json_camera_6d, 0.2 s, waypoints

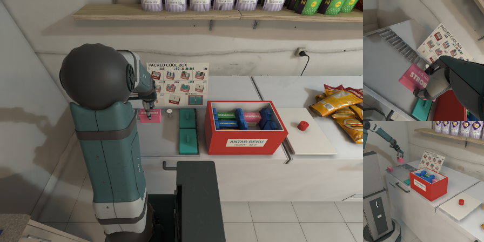R -151 -35 829, -1 79 62, 0 -62 79, 25, tips 14 20 124, 14 75 125, 6 45 63. Base. Head -90 48. Camera 865, 0 -67 -74
{"arm": {"position": [-0.151, -0.035, 0.829], "rotation": [-1.000, -0.009, -0.012, -0.004, -0.616, 0.788], "gripper": 0.025, "thumb": [0.014, 0.020, 0.124], "index": [0.014, 0.075, 0.125], "middle": [0.006, 0.045, 0.063]}, "base": [0.000, 0.000, 0.000], "head": [-1.570, 0.839]}

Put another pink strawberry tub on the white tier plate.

{"arm": {"position": [-0.151, -0.036, 0.829], "rotation": [-1.000, -0.009, -0.011, -0.003, -0.616, 0.788], "gripper": 0.010, "thumb": [0.015, 0.039, 0.120], "index": [0.017, 0.052, 0.119], "middle": [0.006, 0.045, 0.063]}, "base": [-0.058, 0.000, -0.002], "head": [-1.570, 0.839]}
